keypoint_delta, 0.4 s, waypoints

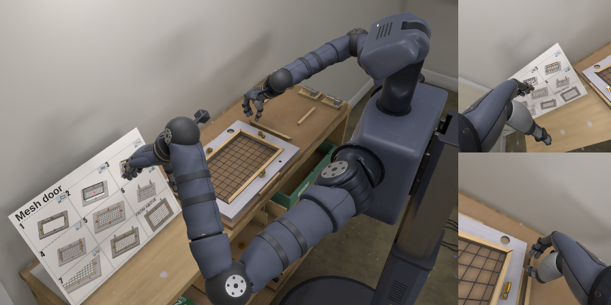R 84 1004 1331, -1 100 1, -64 -1 77, 22, tips 15 28 125, 24 65 125, 6 66 125, -10 40 66, -21 40 59. L -178 785 786, 0 100 0, 85 0 -52, 96, tips 15 12 123, 21 -106 124, 4 -106 125, -13 -107 122, -28 -104 102. Base. Camera 1954, 0 66 75, 100 0 0

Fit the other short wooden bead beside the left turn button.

R504500509486500487518500513t500501500i500500500m500500500r500500500l499500499 L500500500 B500500500
